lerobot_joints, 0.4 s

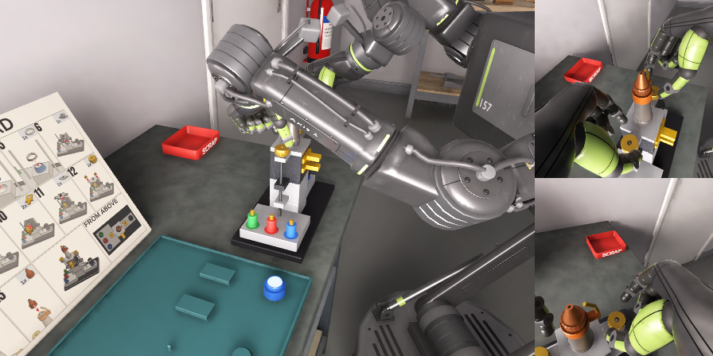R joints 126 16 -112 116 -94 99 -3, 454 -90 210, 46 12 -88, 25 -97 0, 23, tips 15 21 124, 15 73 126, 6 44 74, -10 40 66, -21 39 60. L joints 80 11 -48 55 100 -97 -20, 513 1 210, -46 -12 -88, -24 97 0, 23, tips 15 -21 124, 15 -73 126, 6 -44 74, -10 -40 66, -21 -39 60. Torso joints 324. Base. Camera 632 605 507, -13 -84 -53, -99 15 1
{"right_j1.pos": 126.3, "right_j2.pos": 16.0, "right_j3.pos": -111.8, "right_j4.pos": 116.3, "right_j5.pos": -94.1, "right_j6.pos": 99.1, "right_j7.pos": -2.9, "right_grip.pos": 24, "right_thumb_x.pos": 15.0, "right_thumb_y.pos": 20.6, "right_thumb_z.pos": 124.2, "right_index_x.pos": 15.0, "right_index_y.pos": 73.2, "right_index_z.pos": 125.6, "right_middle_x.pos": 6.4, "right_middle_y.pos": 43.7, "right_middle_z.pos": 74.3, "right_ring_x.pos": -9.8, "right_ring_y.pos": 40.2, "right_ring_z.pos": 66.2, "right_little_x.pos": -21.4, "right_little_y.pos": 39.0, "right_little_z.pos": 60.0, "left_j1.pos": 80.0, "left_j2.pos": 10.5, "left_j3.pos": -47.9, "left_j4.pos": 55.3, "left_j5.pos": 100.1, "left_j6.pos": -97.4, "left_j7.pos": -20.0, "left_grip.pos": 24, "left_thumb_x.pos": 15.0, "left_thumb_y.pos": -20.5, "left_thumb_z.pos": 124.2, "left_index_x.pos": 15.1, "left_index_y.pos": -73.3, "left_index_z.pos": 125.6, "left_middle_x.pos": 6.2, "left_middle_y.pos": -43.6, "left_middle_z.pos": 74.5, "left_ring_x.pos": -9.8, "left_ring_y.pos": -39.9, "left_ring_z.pos": 66.5, "left_little_x.pos": -21.2, "left_little_y.pos": -39.0, "left_little_z.pos": 60.1, "t1.pos": 324.3, "forward.pos": 0.0, "left.pos": 0.0, "turn_left.pos": 0.0}

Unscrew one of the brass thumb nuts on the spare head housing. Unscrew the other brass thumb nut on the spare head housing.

{"right_j1.pos": 124.0, "right_j2.pos": 15.3, "right_j3.pos": -113.2, "right_j4.pos": 116.4, "right_j5.pos": -95.9, "right_j6.pos": 98.2, "right_j7.pos": -1.3, "right_grip.pos": 24, "right_thumb_x.pos": 15.2, "right_thumb_y.pos": 20.6, "right_thumb_z.pos": 124.2, "right_index_x.pos": 14.5, "right_index_y.pos": 73.3, "right_index_z.pos": 125.4, "right_middle_x.pos": 6.3, "right_middle_y.pos": 43.7, "right_middle_z.pos": 74.4, "right_ring_x.pos": -10.0, "right_ring_y.pos": 40.4, "right_ring_z.pos": 65.5, "right_little_x.pos": -20.9, "right_little_y.pos": 38.9, "right_little_z.pos": 59.5, "left_j1.pos": 77.7, "left_j2.pos": 11.0, "left_j3.pos": -48.1, "left_j4.pos": 56.3, "left_j5.pos": 99.3, "left_j6.pos": -96.3, "left_j7.pos": -21.0, "left_grip.pos": 24, "left_thumb_x.pos": 15.1, "left_thumb_y.pos": -20.6, "left_thumb_z.pos": 124.2, "left_index_x.pos": 14.5, "left_index_y.pos": -73.3, "left_index_z.pos": 125.4, "left_middle_x.pos": 6.0, "left_middle_y.pos": -43.7, "left_middle_z.pos": 74.3, "left_ring_x.pos": -10.1, "left_ring_y.pos": -40.2, "left_ring_z.pos": 66.1, "left_little_x.pos": -20.9, "left_little_y.pos": -39.0, "left_little_z.pos": 59.5, "t1.pos": 324.3, "forward.pos": 0.0, "left.pos": 0.1, "turn_left.pos": 0.0}
